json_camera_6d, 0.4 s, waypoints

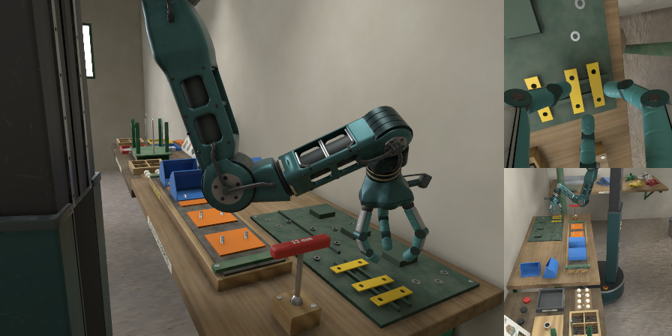R 263 157 613, 15 98 13, -24 16 -96, 49, tips 0 -33 152, 27 16 152, -30 17 152. Base. Camera 1242, 4 -97 -26
{"arm": {"position": [0.263, 0.157, 0.613], "rotation": [0.959, -0.107, -0.261, -0.242, 0.164, -0.956], "gripper": 0.049, "thumb": [0.000, -0.033, 0.152], "index": [0.027, 0.016, 0.152], "middle": [-0.030, 0.017, 0.152]}, "base": [0.000, 0.000, 0.000]}

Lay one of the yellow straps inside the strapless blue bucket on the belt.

{"arm": {"position": [0.261, 0.192, 0.596], "rotation": [0.846, 0.160, -0.509, -0.532, 0.197, -0.823], "gripper": 0.050, "thumb": [0.000, -0.034, 0.152], "index": [0.029, 0.016, 0.152], "middle": [-0.030, 0.017, 0.153]}, "base": [0.000, 0.000, 0.000]}
